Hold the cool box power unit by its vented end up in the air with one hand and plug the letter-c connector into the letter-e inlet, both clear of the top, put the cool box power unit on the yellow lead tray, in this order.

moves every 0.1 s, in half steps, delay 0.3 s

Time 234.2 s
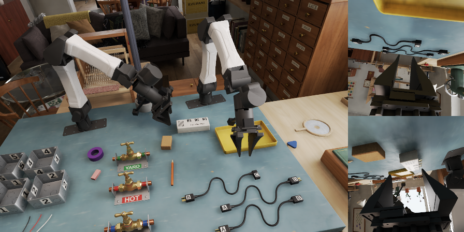C539 R485646425570571499502499600075 L550649371505573432600499506031

R538486508
hold
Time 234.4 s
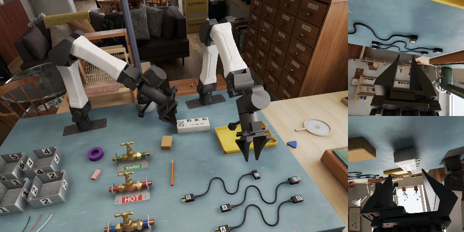C539 R490648427573568501498500600075 L554649366513571431598500518031

hold
R528504500502492495500 L514504477497500497500
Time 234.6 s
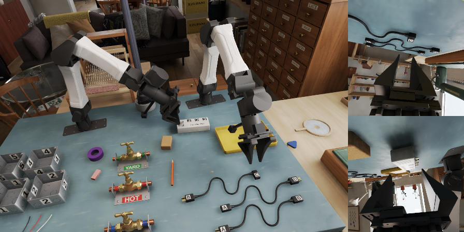C539 R493648428574567502497500600075 L556649365517571431597500524031

R534520493503492497500 L515518472499508496500
R539538491506490498500 L517534467500512496500
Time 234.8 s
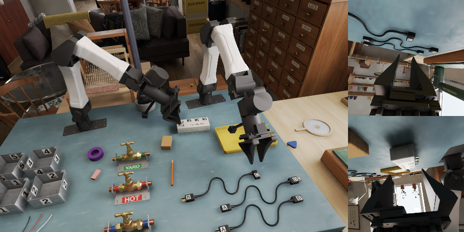C539 R493648428575566502497500600075 L556649365518571432597500526031

R540552492506490498500 L520550468503514497500
R525566498505492502500 L516568481506512498500
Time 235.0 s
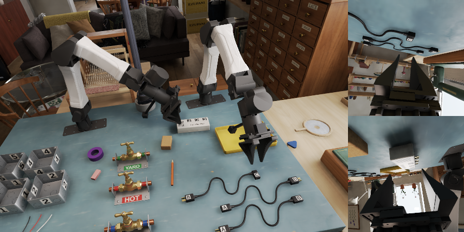C539 R494648428575566503496500600075 L556649364518571432597500526031

R510570509505492502500 L511578491506510500500
R507558512504494500500 L508570493504508499500
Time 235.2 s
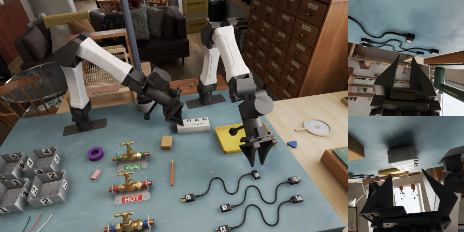C539 R496651428575566505495499600075 L557652363517571432597500525031

R504546511 L506562493
L503552497
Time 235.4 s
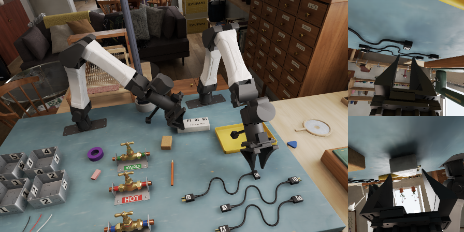C539 R497656427573568506494497600075 L558657363516574434597499523031

R500526506 L502544499
hold
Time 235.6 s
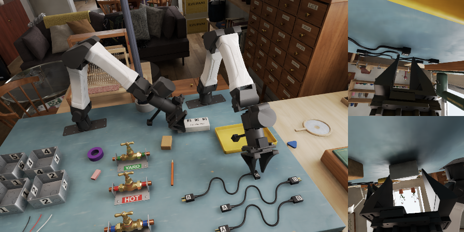C539 R497659428573568507493496600075 L558661362515574435598499521031

hold
hold
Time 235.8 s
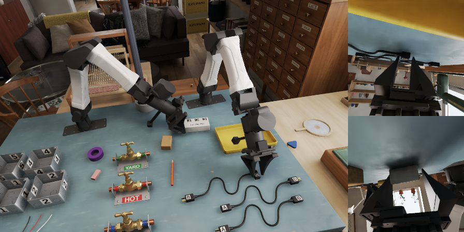C539 R497661428573568508493496600075 L558664362515574435598498521031

R496520506501498504460 L503528501500502500469
R494520507501498504460
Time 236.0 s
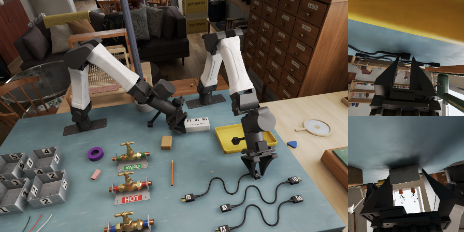C539 R498661428574567508493496600075 L558664362515574434598498521031

R493520505501498504460
R493520505501498504490 L503528507504502500500
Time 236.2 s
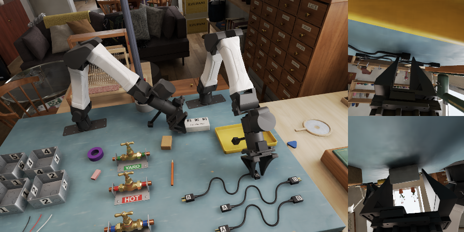C539 R498661428574567508493497600075 L558664362515574434598498521030

R493520505501498504490
R493520505501498504490
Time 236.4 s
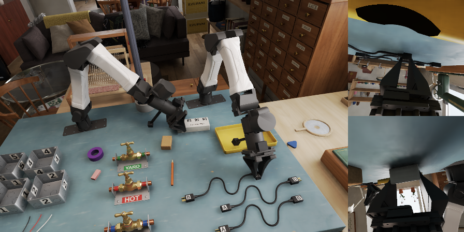C539 R498661428574567507493497600055 L558664361515573433598499520017

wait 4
R507474497500498496500 L504502526504506500500
R520428490499498487500 L508478546503510501500
R525380481498498484500 L511462571503514501500
R528338474495500483500 L515448595504520500500
R537318457496502484500 L511442612503526501500
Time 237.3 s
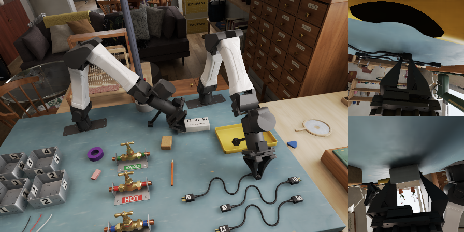C539 R498661428574567507493497600055 L558664361515573433598499520017

R547320436496508484500 L503448620501532502500
R556350408497516488500 L491468633503538503500
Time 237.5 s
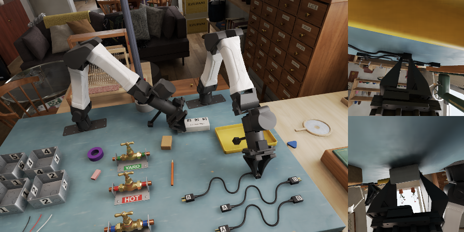C539 R498660427573568507494496600055 L559664364513573433598499518017

R554396388500526494500 L481486646506544504500
R561442378503528501500 L476496648506546504500
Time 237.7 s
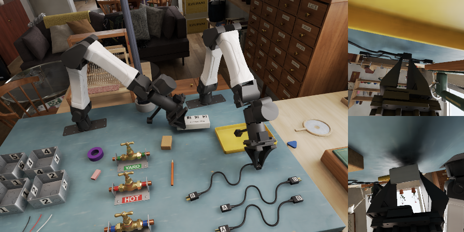C539 R499652425573568507494496600055 L561659370512573433599499516017

R574482378504530505500 L470494646504548505500
R581508390506528509500 L462476636502548506500
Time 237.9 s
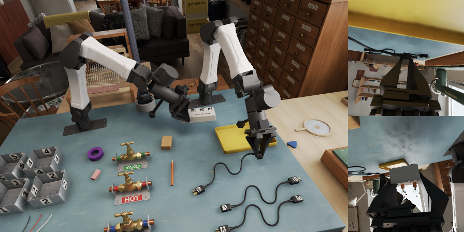C539 R504639420577564503497498600055 L563655378509572431599498511017

R581512407505526507500 L454456620502544506500
R577502424503522503500 L446426584500536504500
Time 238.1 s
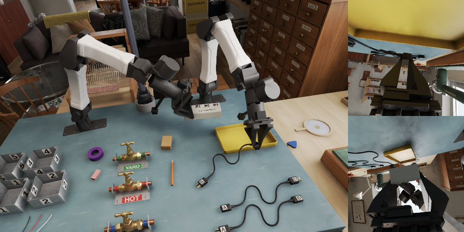C539 R508631412579562498503499600055 L563654388504573432600499504017

R570490437502520499500 L443408551499526503500
R558482451 L442410528
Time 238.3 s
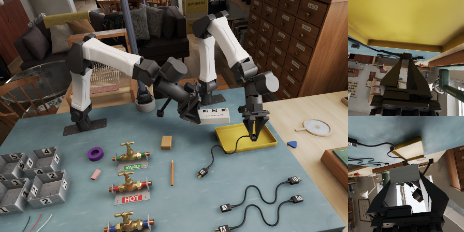C539 R514632403577563494510498600055 L562653398499573432600499497017

R543482461499512496500 L451412511
R527486472499510498500 L458426504
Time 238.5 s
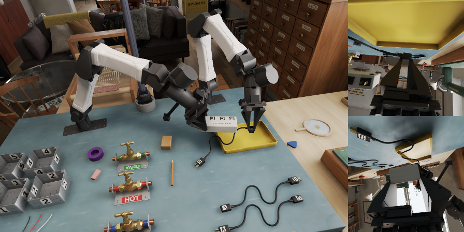C539 R519634397575566491515497599055 L561648404494573432599498489017

L464446508
hold
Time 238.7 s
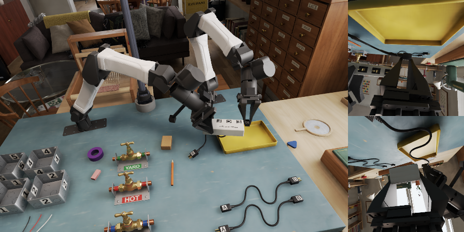C539 R524634394574566489518497598055 L557643407491573432599498485017

hold
hold
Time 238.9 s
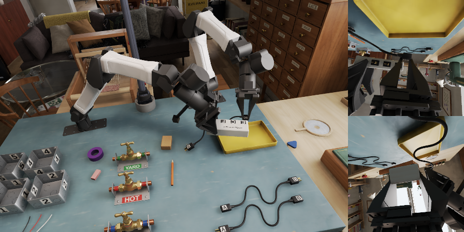C539 R526633392574566488519497598055 L555637407489572431598497482017

hold
hold
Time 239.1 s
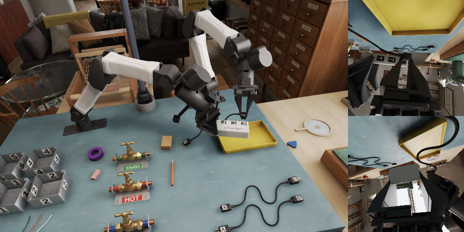C539 R526634392573567487520497598055 L553635407488572432598498481017

L497480497
L499480487496496500500
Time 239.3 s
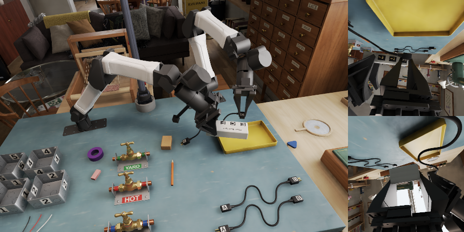C539 R526634392572568487520497598055 L552635408487573433598500481017

L503482471494494500500
L504484455492494501500
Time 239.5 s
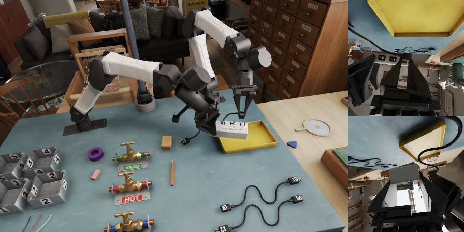C539 R526634392572568487520497598055 L552636408487574433598500481017

L504484447492492501500
L507486443
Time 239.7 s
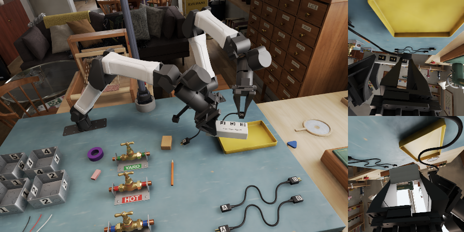C539 R526634392572568487520497598055 L552636408487574434598500481017

L508484449
R516482487
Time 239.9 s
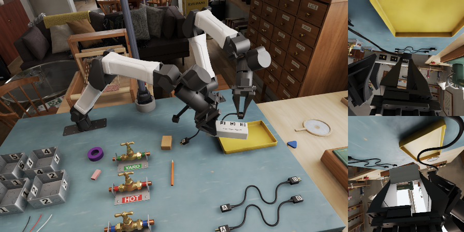C539 R526634392572568487520497598055 L551636407486573433598502481017

R516482491498502490500 L511480468
R520482501501500491500
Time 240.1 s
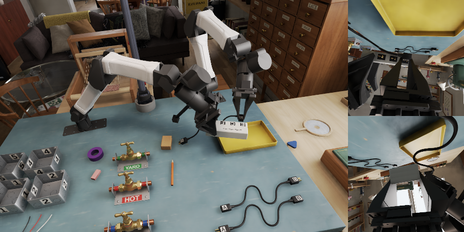C539 R526634392572568487520497598055 L550636404486573433598503482017

R523482514503494490500
R523482521504492490500
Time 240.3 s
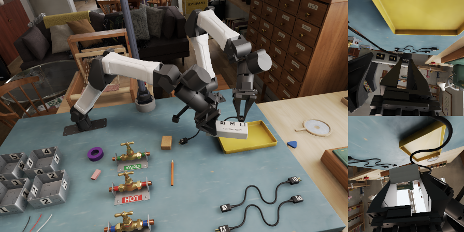C539 R526634392572568487520497598055 L550636403486573433598503483017

R523482521
hold
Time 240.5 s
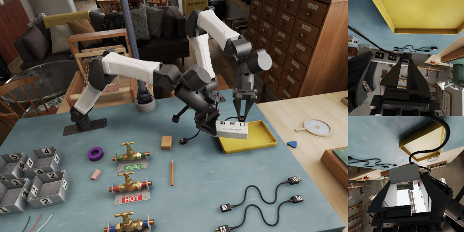C539 R526634392572568488520497598055 L551636402487573433599502483017

hold
hold
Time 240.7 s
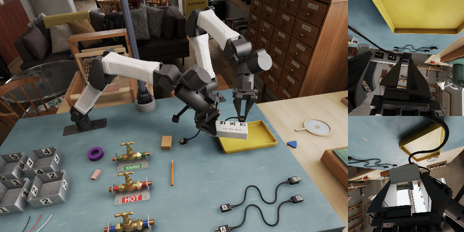C539 R526634393572568489519496598055 L551636402487573433599502483017

R519492510501498493500 L500474483491500499500
R516498508502498495500 L493468483489502500500
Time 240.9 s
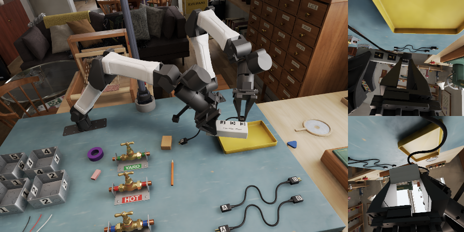C539 R526634394573568490518496598055 L551636402487573433599502484017

R516500508503498497500 L491466484
L491464484
R516500508
R517494510
